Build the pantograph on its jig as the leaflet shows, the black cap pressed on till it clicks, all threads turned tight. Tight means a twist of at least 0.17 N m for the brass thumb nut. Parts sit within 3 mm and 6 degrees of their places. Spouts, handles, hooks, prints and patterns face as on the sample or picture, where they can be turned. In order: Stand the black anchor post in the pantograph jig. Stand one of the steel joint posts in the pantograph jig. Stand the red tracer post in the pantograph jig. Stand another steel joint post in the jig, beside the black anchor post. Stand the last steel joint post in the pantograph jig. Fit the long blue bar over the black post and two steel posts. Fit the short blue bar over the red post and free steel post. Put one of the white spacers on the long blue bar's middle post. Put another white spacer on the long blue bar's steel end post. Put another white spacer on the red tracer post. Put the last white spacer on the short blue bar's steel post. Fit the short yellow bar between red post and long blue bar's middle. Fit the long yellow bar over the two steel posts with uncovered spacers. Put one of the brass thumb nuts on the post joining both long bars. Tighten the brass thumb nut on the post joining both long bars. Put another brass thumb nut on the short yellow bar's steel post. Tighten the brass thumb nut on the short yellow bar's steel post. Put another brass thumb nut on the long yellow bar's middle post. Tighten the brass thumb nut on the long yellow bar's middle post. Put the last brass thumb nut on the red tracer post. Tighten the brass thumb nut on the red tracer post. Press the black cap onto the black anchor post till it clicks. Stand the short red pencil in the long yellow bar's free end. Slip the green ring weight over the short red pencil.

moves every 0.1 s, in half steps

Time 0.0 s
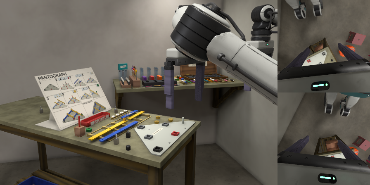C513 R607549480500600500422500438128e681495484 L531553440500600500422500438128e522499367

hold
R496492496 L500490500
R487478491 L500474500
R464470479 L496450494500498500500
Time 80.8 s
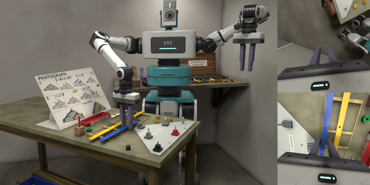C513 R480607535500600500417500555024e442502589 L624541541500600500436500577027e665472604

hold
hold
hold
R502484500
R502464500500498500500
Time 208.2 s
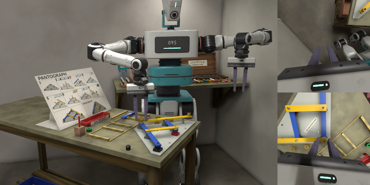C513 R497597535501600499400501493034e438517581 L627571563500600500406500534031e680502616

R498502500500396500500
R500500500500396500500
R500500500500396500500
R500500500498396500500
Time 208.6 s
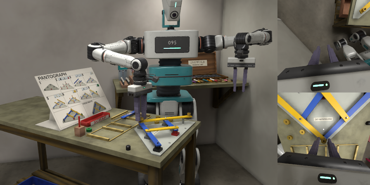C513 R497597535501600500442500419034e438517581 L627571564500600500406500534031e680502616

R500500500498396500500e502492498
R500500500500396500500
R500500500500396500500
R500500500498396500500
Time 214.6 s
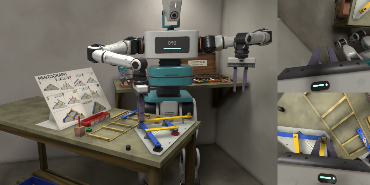C513 R497597535501600500483501599024e438519582 L627571563500600500406500534031e680502616

R500500500500538500500
R500500500500538500500
R500500500500538500500
R500500500500538500500
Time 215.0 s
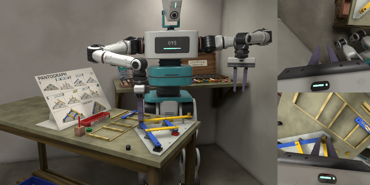C513 R497597535501600499512500599024e438519582 L627571564500600500406500534031e680502616

R500500500500536500500e502494498
R500500500500522500500
hold
hold
R500498500500500500510
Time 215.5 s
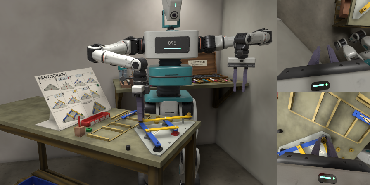C513 R497597535501600499525500597024e438519582 L627571564500600500406500534031e680502616

hold
hold
hold
R500500500500492500500
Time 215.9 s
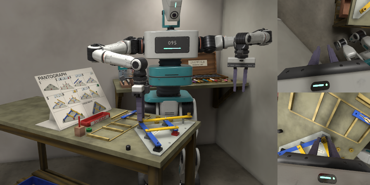C513 R497597535501600499525500597034e438519582 L627571564500600500406500534031e680502616

R500500500500456500500
R500500500500418500500
R500500500500400500500
R500500500498396500500
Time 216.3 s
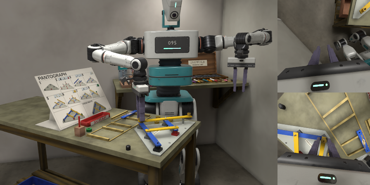C513 R497597535501600500474500597034e438518582 L627571564500600500406500534031e680502616

R500500500498396500500
R500500500498396502500
R500500500500396502500e502492498
R500500500500396500500
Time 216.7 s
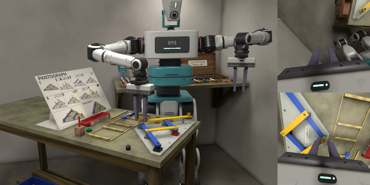C513 R497597535501600500409501541034e438518582 L627571563500600500406500534031e680502616

R500500500500396500500
R500502502498396500500
R500500500498396500500
R498500500500396500500e502494498
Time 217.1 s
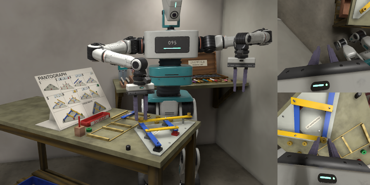C513 R497597535501600499406500465034e438517582 L627571564500600500406500534031e680502616

R500500500500396500500
R502500500498396500500
R500500500498396500500
R498500500500402500500
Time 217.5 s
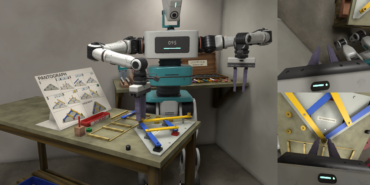C513 R497597535501600499458500409034e438517582 L627571564500600500406500534031e680502616

R500500500500438500500
hold
hold
R500500500500500500466
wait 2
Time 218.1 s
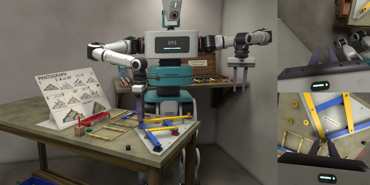C513 R497597535501600499475500403034e438517582 L627571564500600500406500534031e680502616

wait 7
R500502500
hold
hold
R500502500500544500500e502494498
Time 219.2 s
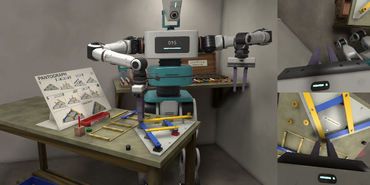C513 R497597535501600500475500403024e438517582 L627571564500600500406500534031e680502616

R500502500500590500500
R500502500502606500500
R500502500502600500500
R500502500502576500500
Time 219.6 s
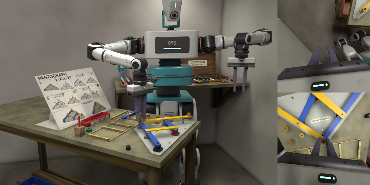C513 R497597535501600500418500443023e438517581 L627571564500600500406500534031e680503616

R500502502500550500500
R500500502500538500500
R500500500502536500500
R500500500502536500500
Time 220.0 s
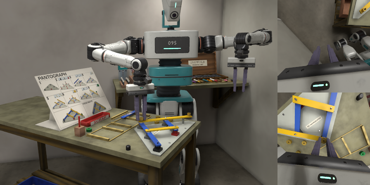C513 R497597535501600499405500470023e438517582 L627571564500600500406500534031e680503616

R500500502500540500500
R500500502500564500500
R500500500502586500500e500498500
R500500500502576500500
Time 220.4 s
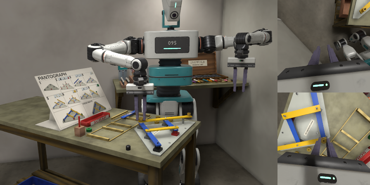C513 R497597535501600499402501520023e438517582 L627571563500600500406500534031e680502616

R500500502502556500500
R500500502500546500500
R500500502500542498500
R500500500502542498500
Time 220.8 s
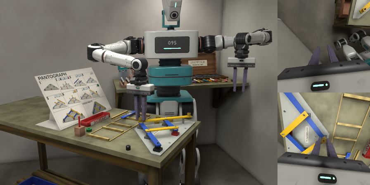C513 R497597535501600499416501555023e438518582 L627571564500600500406500534031e680502616

R500500500502542500500
R502500502502542500500
R502500502500542500500
R500500500500542498500
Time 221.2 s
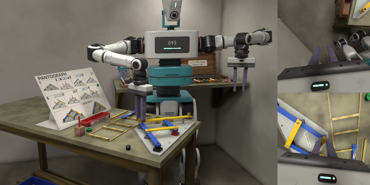C513 R497597535500600499438501579023e438518582 L627571563500600500406500534031e680502616

R500500500502538498500
R502500500502524500500e502494498
hold
hold
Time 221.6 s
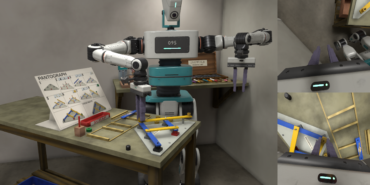C513 R497597535500600499454500589023e438518581 L627571564500600500406500534031e680502616

hold
R500500500500516498500
R500500500500532498500
R500500500500538498500
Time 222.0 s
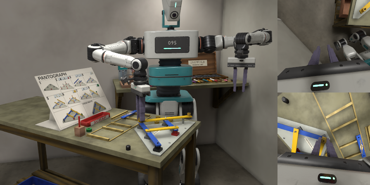C513 R497597535500600499465501594023e438518582 L627571564500600500406500534031e680502616

R502500500500538500500
R502500500502538500500
R502500500502538498500
R500500500500538498500
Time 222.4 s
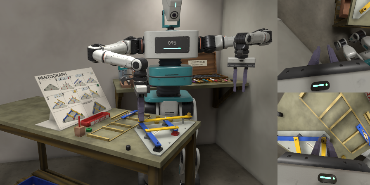C513 R497597535500600500493500600023e438519582 L627571563500600500406500534031e680502616

R500500500500538498500
R500500500500538498500
R502500500500536500500
R502500500500522500500
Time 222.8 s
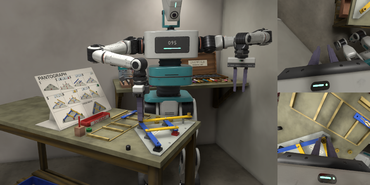C513 R497597535501600499518500598023e438519582 L627571564500600500406500534031e680502616

hold
hold
R500500500500500498511
hold
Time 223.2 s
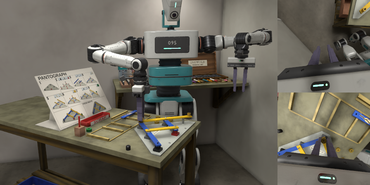C513 R497597535500600500525500597023e438519582 L627571564500600500406500534031e680502616

hold
hold
hold
hold
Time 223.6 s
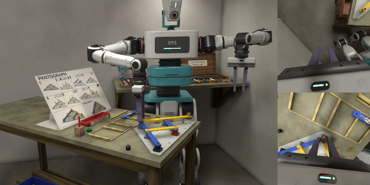C513 R497597535501600500525500597034e438519582 L627571564500600500406500534031e680502616

R500500500500492500500
R500500500500456500500
R500500500500418500500e504490496
R500500500498400502500
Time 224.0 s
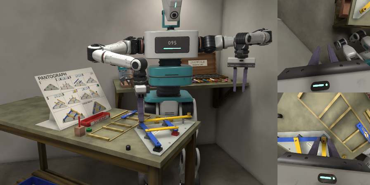C513 R497597535501600500483500599034e438519582 L627571564500600500406500534031e680502616

R500500500498396500500
R500500500500396500500
R500500500500396500500
R500500500498396500500
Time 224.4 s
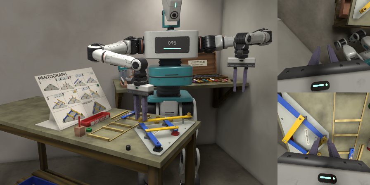C513 R497597535501600500418501558034e438518582 L627571564500600500406500534031e680502616

R500500500498396500500
R500500500498396500500e502494498
R500500500500396500500
R500500500500396500500
